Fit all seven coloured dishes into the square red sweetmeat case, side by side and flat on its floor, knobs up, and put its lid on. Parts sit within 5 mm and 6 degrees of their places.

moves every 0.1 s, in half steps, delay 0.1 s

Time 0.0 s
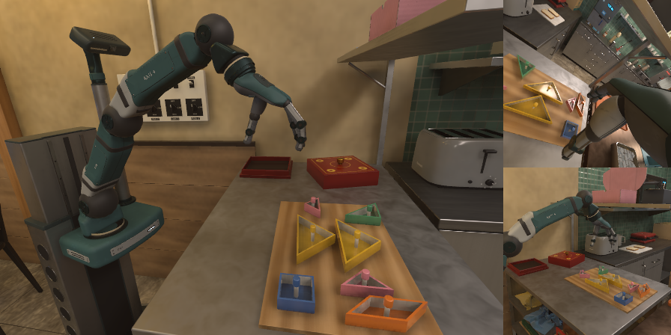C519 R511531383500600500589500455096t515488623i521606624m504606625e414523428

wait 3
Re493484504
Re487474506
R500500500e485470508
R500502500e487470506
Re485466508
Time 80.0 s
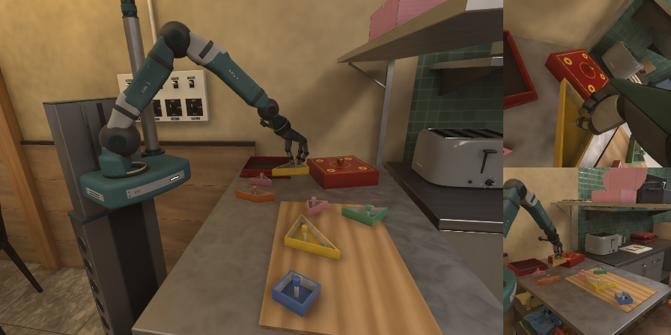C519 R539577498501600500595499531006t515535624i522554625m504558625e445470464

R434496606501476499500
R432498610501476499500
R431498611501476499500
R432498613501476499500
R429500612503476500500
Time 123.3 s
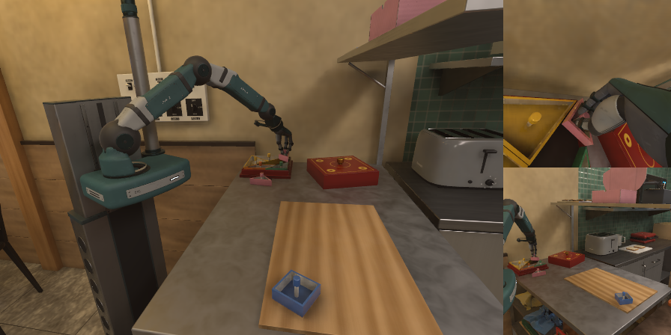C519 R539587560503600501579497561006t516534624i522555625m504556626e455492491

R503524503
R503518503
R501512501
R500506500
hold
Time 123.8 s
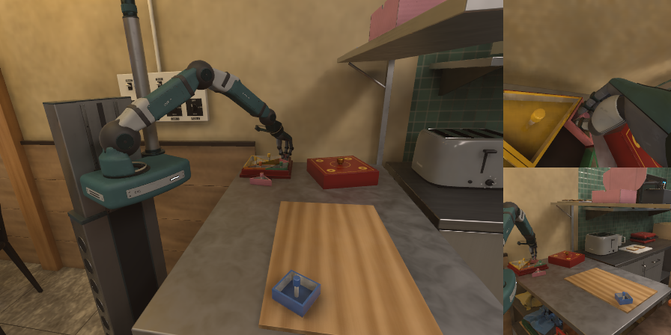C519 R539592561503600501579497561006t516534624i522555625m504556626e457496493

hold
Rt501505499i499497499m500497499
Rt500499500i500499500m500499500
Rt500498500i500502500m500502500
Rt500496500i500504500m500504500
Rt500490500i500513500m500514500
Rt500485500i500520499m500517499
Rt500491500i500514500
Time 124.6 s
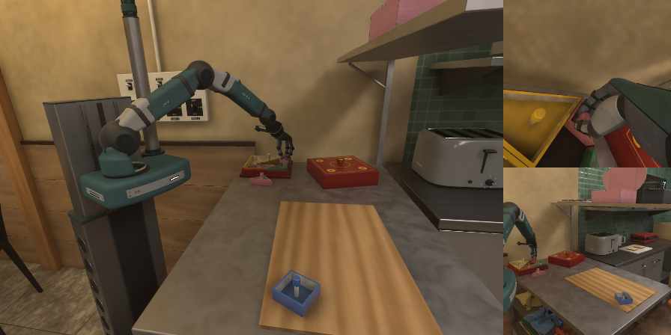C519 R539592561503600501579497561030t516524624i522568625m504569626e457496493

Ri499506500m500505500
hold
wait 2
R500496500
R501486499
R500474497
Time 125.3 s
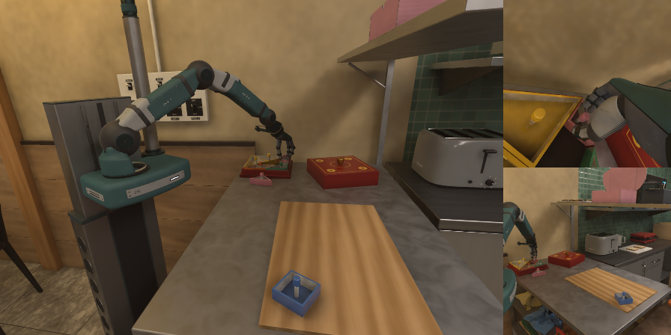C519 R539592561503600501579497561039t515520624i521574625m504574626e457496493

R498464483500502500500
R495460462501506501500
R493466436501512501500
R492478408503516503500
R490490388503518503500
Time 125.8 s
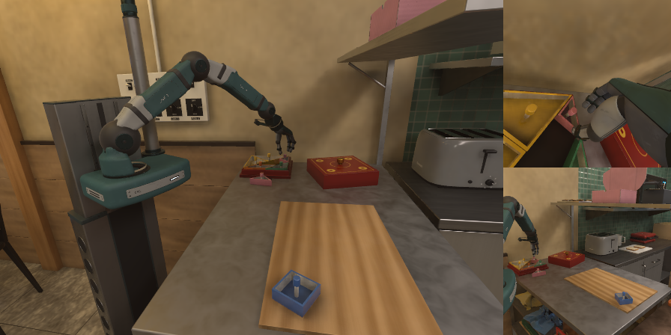C519 R538584553503600502582497558039t515520624i521574625m504574626e453488487

R488496376503520503500
R487498372503522503500
R488500371500522503500
R490500369500522503500
R490500366500524503500
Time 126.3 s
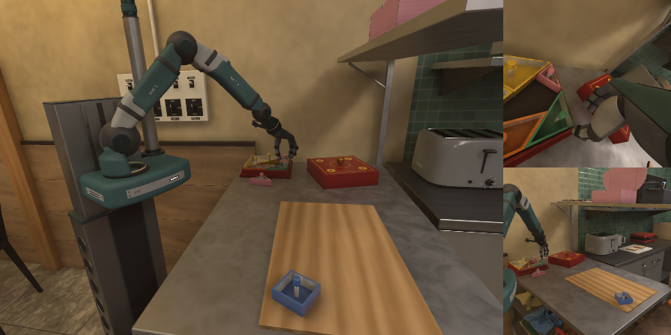C519 R535582521502600504591497541039t515520624i521574625m504574626e448475473

R490500366500524503500
R488500368499524501500
R488500368499524501500
R490500366497524500500
R490500366497524500500
